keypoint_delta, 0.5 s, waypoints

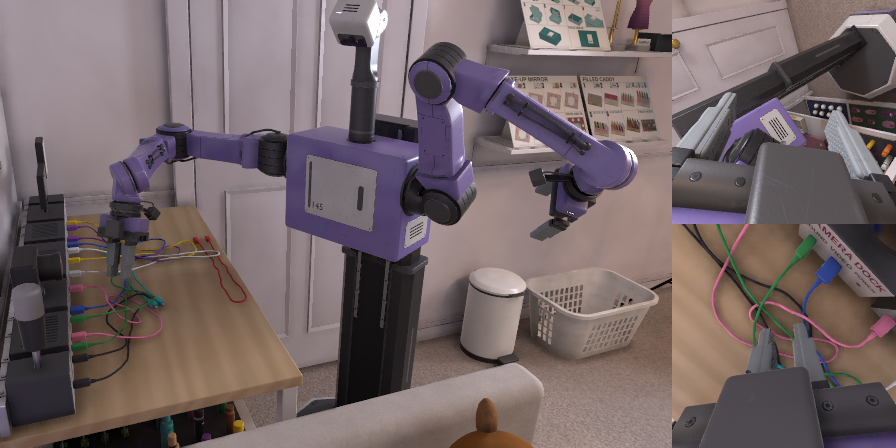R -443 568 1124, -7 95 -32, -97 0 23, 22. L 439 371 1092, -18 67 72, -21 69 -70, 94. Base. Camera 675, 2 36 93, 100 -5 0

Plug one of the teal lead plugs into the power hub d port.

R502509548543504548549504492 L500500500 B500500500
